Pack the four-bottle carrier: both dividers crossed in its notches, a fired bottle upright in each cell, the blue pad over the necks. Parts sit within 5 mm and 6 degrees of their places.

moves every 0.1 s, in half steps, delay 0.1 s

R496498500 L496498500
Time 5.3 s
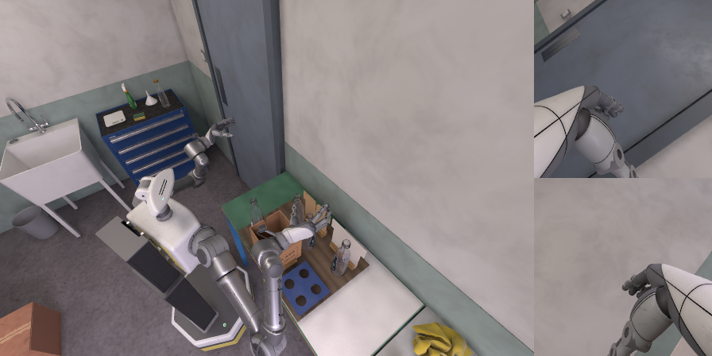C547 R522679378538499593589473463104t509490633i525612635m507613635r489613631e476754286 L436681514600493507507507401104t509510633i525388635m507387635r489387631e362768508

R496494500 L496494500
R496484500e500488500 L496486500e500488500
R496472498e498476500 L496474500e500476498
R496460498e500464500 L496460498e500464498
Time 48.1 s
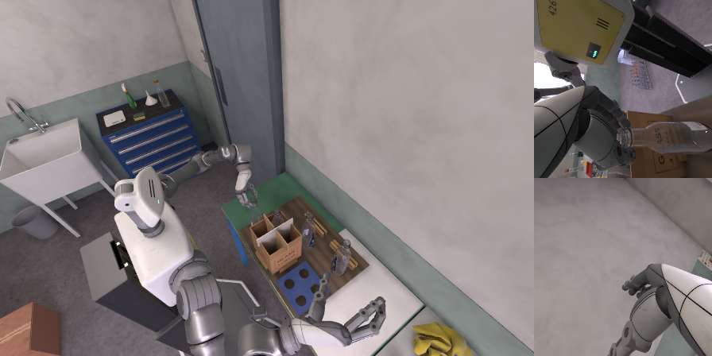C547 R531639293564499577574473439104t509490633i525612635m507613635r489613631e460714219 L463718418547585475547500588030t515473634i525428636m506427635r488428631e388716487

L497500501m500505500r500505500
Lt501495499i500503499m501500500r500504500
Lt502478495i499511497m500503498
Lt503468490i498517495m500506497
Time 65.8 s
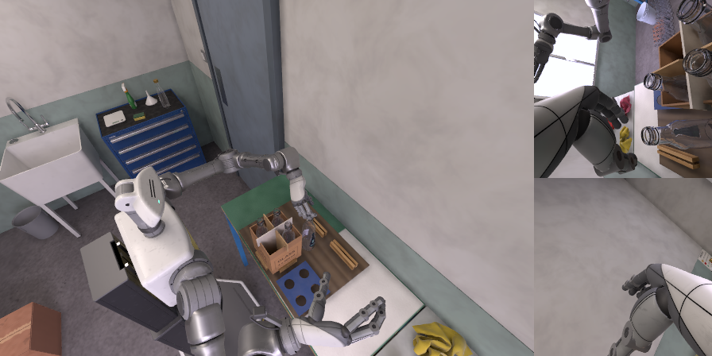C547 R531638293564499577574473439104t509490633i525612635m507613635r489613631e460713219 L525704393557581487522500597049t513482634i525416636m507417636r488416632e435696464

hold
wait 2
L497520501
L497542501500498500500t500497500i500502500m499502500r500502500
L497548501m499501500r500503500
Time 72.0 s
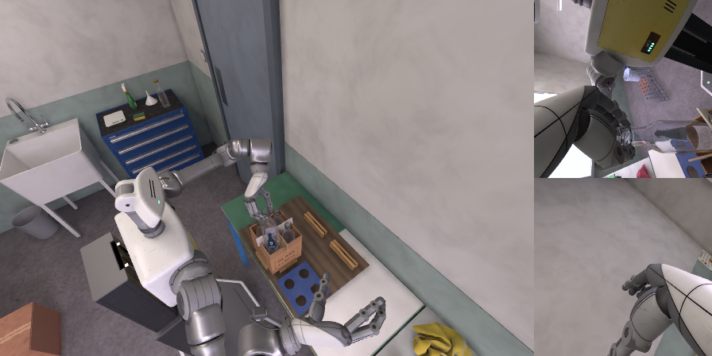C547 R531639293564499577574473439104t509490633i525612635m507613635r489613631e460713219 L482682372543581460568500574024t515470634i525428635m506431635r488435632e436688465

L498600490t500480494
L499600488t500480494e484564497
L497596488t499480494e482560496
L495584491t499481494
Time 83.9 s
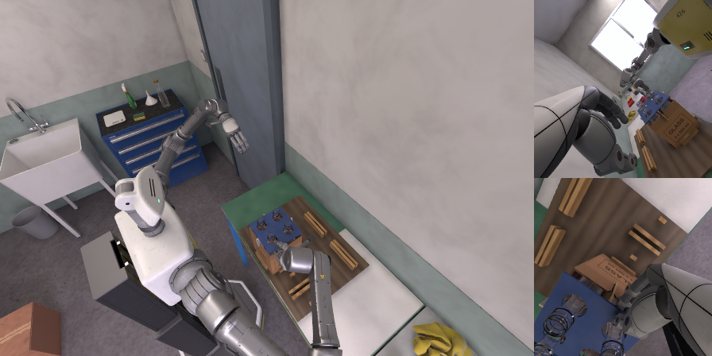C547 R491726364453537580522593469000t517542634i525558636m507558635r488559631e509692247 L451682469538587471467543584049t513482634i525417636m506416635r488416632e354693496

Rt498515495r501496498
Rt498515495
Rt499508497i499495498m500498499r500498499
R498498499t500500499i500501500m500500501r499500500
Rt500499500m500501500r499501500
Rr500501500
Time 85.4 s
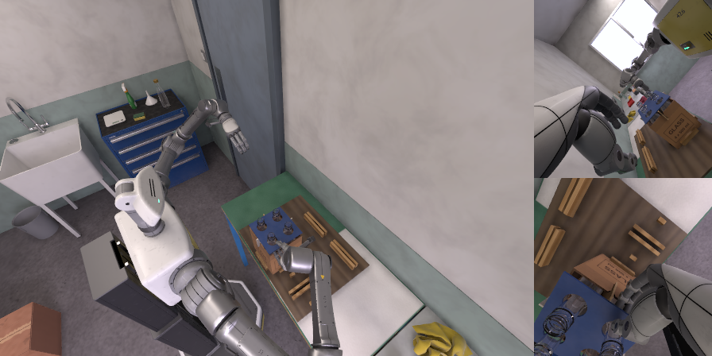C547 R492726364453537580522593469014t516535634i525566635m507565635r488566632e509692246 L451682469538587470467543584049t513482634i525417636m506416635r488416632e354693496

R519490462t499493500i500508500m499508500r501508500
R520484459t498490500i500511500m500511500r500511500
R525478452t498489500i500511500m500511500r500511500
R530472446r500508500
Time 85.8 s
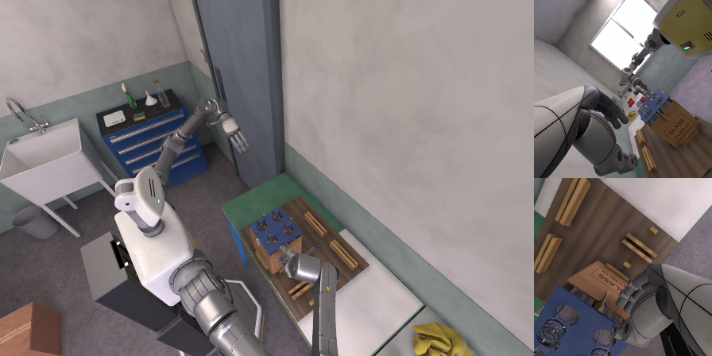C547 R497723354453537580522593469032t515527634i525575635m506575635r489576632e500681236 L451682469539587470467543584049t513482634i525417636m506416635r488416632e354693496

R529470443m500504500
R528472447
R524476456
R515484472
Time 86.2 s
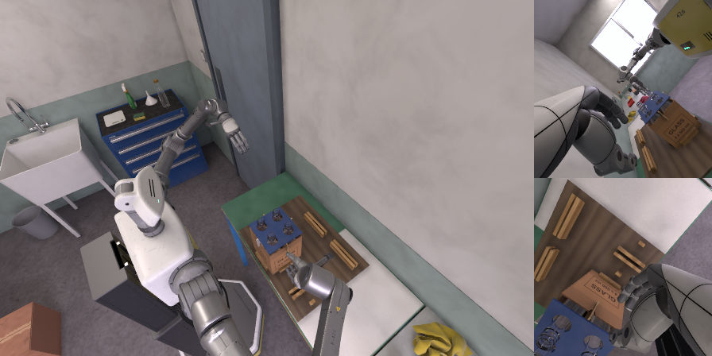C547 R504717343453538580522593469043t514521634i525580635m506581635r489582632e491682229 L451682469539587470467543584049t513482634i525417636m506416635r488416632e354693496

hold
hold
hold
R496498498
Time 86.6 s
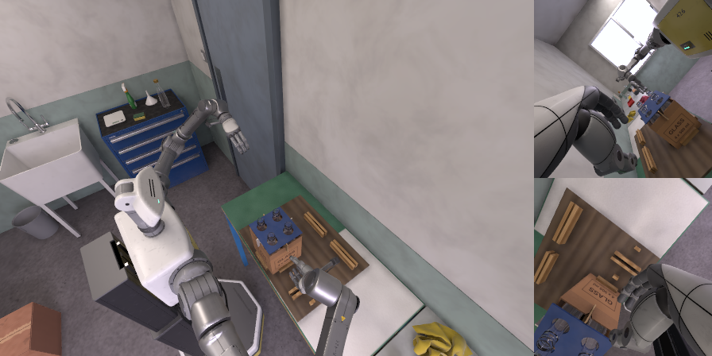C547 R505716340453537580522593469044t514521634i525580635m506581635r489582632e491683228 L451682469538587470467543584049t513482634i525417636m506416635r488416632e354693496

hold
hold
hold
R498498499
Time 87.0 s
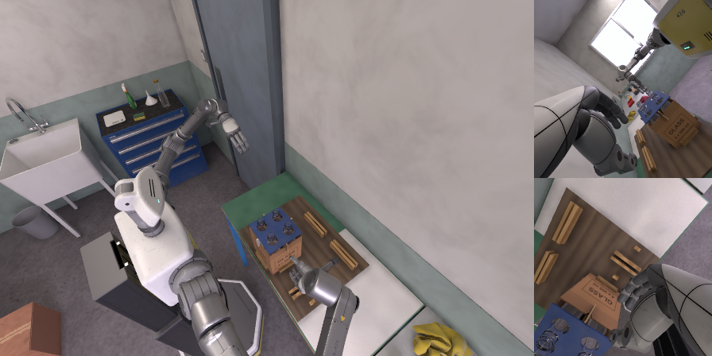C547 R505716340453537580522593469044t514521634i525580635m506581635r489582632e491683228 L451682469538587471467543584049t513482634i525417636m506416635r488416632e354693496

hold
hold
hold
hold
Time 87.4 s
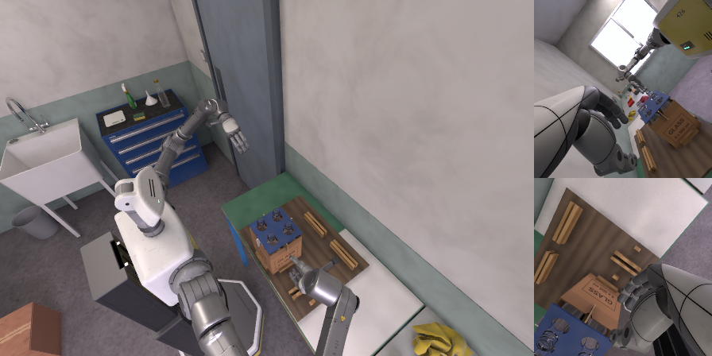C547 R505716340453537580522593469044t514521634i525580635m506581635r489582632e491683228 L451682469538587471467543584049t513482634i525417636m506416635r488416632e354693496

done
